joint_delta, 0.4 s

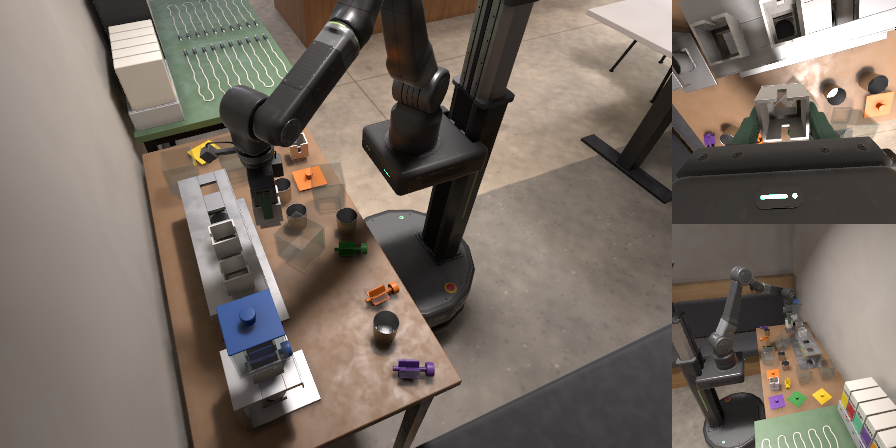R joints -31 38 73 0 69 40, 559 223 266, 0 0 -100, -16 -99 0, 58. Torso joints 475. Base. Camera 652 853 912, -24 -61 -76, -92 39 -1

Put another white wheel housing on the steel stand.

R599534432498533350489 B500500500
